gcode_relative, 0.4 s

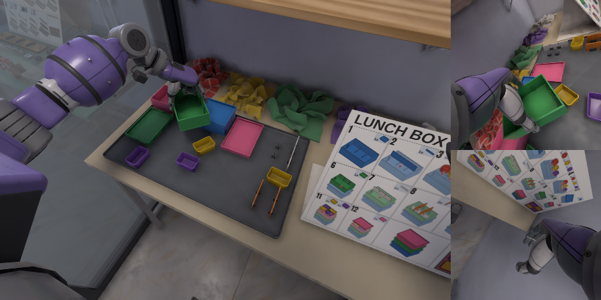R 261 -272 281, -79 -26 -55, 60 -48 -64, 46, tips 15 16 124, 21 78 125, 4 78 125, -12 79 122. L 538 329 131, 0 1 -100, -70 72 1, 60, tips 15 5 124, 16 -97 126, 7 -45 63, -10 -43 56. Base. Head 24 54. Camera 135 30 567, 54 24 -81, 41 -91 0

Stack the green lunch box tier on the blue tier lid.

T1 G91 G1 X0.0 Y0.0 Z0.0 A0.0 B0.0 C0.0 S46.1
T2 G91 G1 X24.2 Y-14.8 Z3.5 A0.0 B0.4 C16.5 S45.4
T2 M100 (thumb) 1.8 0.6 0.1
T2 M100 (index) -1.3 0.1 0.0
